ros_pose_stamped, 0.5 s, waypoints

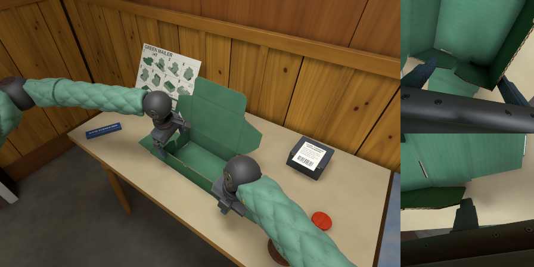R 680 -184 39, -2 16 -99, -4 -99 -16, 0. L 776 109 74, 19 1 -98, -98 -6 -19, 110. Base. Camera 361 -347 697, 57 45 -69, 60 -80 -2
right_pose: {position: {x: 0.6800, y: -0.1844, z: 0.0395}, orientation: {x: -0.996, y: 0.018, z: 0.009, w: 0.081}}
right_gripper: {position: 0.0000}
left_pose: {position: {x: 0.7757, y: 0.1091, z: 0.0744}, orientation: {x: -0.725, y: 0.682, z: -0.068, w: 0.068}}
left_gripper: {position: 0.1100}
base: {forward: 0.0000, left: 0.0000, turn_left: 0.000}

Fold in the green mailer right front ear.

right_pose: {position: {x: 0.7448, y: -0.1659, z: 0.0333}, orientation: {x: -0.995, y: 0.015, z: 0.034, w: 0.090}}
left_pose: {position: {x: 0.7753, y: 0.1093, z: 0.0658}, orientation: {x: -0.727, y: 0.682, z: -0.056, w: 0.055}}
base: {forward: -0.0001, left: 0.0000, turn_left: 0.000}
